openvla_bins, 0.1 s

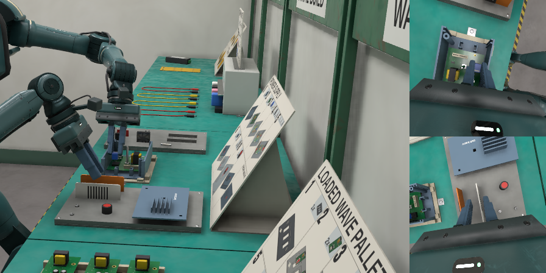R -240 76 1265, 48 85 23, -1 27 -96, 25. L -232 35 1487, -6 98 -21, -100 -6 0, 14. Base. Camera 508, 5 -96 -27

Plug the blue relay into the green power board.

128 128 128 128 128 128 59 128 130 129 128 128 128 1 128 128 128
